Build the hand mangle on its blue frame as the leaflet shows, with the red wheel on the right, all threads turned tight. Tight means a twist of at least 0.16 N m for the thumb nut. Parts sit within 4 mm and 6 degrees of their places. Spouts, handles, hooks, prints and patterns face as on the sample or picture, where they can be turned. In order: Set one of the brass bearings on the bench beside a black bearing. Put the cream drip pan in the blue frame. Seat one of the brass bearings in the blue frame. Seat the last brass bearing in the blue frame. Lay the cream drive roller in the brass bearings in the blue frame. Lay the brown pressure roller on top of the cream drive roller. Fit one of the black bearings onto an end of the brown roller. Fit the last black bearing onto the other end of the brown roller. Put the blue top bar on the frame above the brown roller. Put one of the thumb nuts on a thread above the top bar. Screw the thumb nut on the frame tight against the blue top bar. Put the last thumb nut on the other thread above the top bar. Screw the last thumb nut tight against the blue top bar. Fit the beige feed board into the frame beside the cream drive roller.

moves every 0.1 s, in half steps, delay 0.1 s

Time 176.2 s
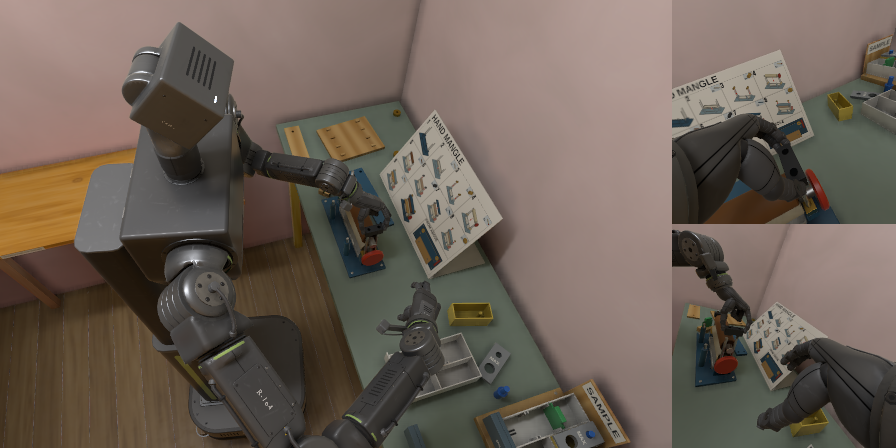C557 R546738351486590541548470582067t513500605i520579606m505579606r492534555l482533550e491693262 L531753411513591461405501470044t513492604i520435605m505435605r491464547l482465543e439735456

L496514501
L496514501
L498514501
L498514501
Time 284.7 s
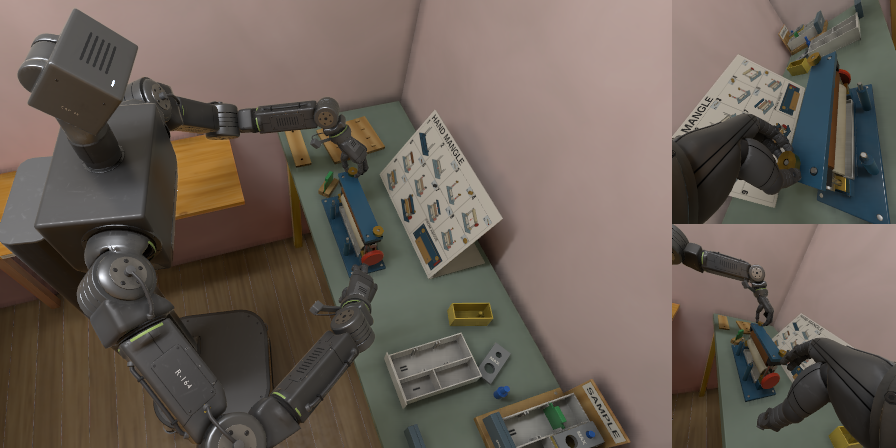C557 R512738361484590540544470585067t513500605i520579606m505579606r492534555l482533550e461693270 L518756464500600500412501547020t514478604i520446605m503445606r491464547l482465542e424720475

hold
Lt496482494i499508497m501510496
Lt499497500i500501500m500502500
Lt500501500i500499500m500499500
Lt499501500i500498500m500498500
Lt498501500i500498500m500498500
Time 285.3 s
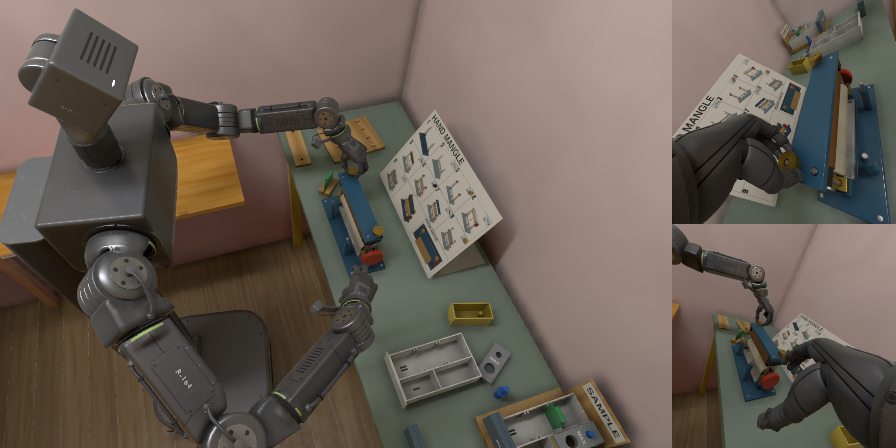C557 R512738361484590540544470585067t513500605i520579606m505579606r492534555l482533550e461693270 L518756464500600500412501547022t515480605i520445605m503445606r491464547l482465542e424720475

Lt498502500i500498500m500497500
Lt498507499i500493500m500492499r500501502l500501502
Lt498512499i500488500m501488499r500502503
Lt499509500i500490500m502490500r500502505l501502505
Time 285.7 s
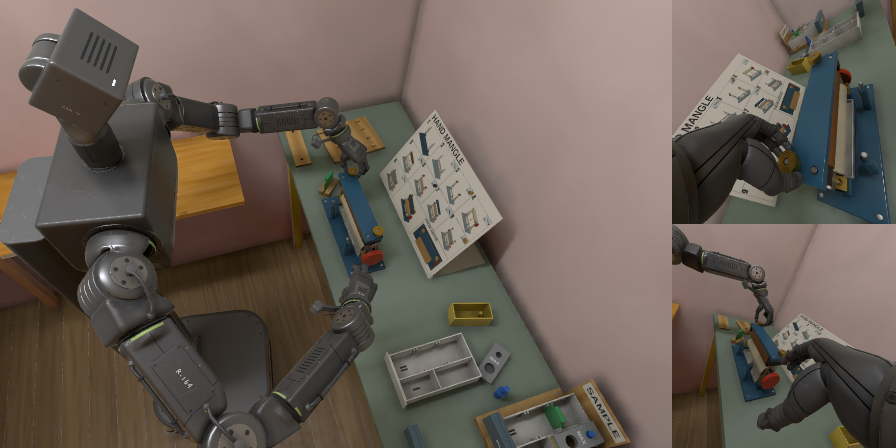C557 R512738361484590540544470585067t513500605i520579606m505579606r492534555l482533550e461693270 L518756464500600500412500547032t513484604i520440605m503439605r491465548l482465543e424720475

Lt499504500m502495500r500500504l500501503
Lr500500503
Lt500499500l500500501
Lr500500502l501500501
hold
Lr500500502l500500501
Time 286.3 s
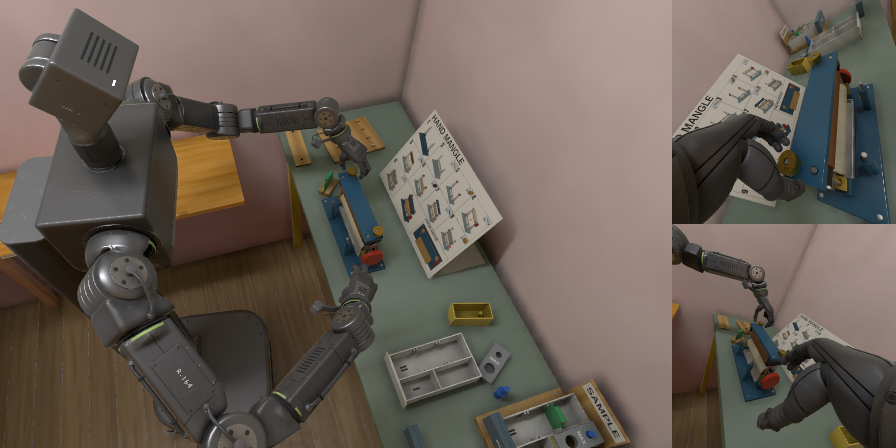C557 R512738361484590540544470585067t513500605i520579606m505579606r492534555l482533550e461692270 L518756464500600500412500547046t512490604i520432605m505432605r491466554l482467548e424720475

Ll500500501
Ll500500501
Ll500500501
hold
L497496499t500504500i500496500m500496500l501500501
R497500503497496499500 L497488499t500510500i500490500m500490500
R495502508495492498500 L496482501t500515500i500487500m500485500
R492502514490484495500 L493474509499498496500t500514500i500489500m500486500
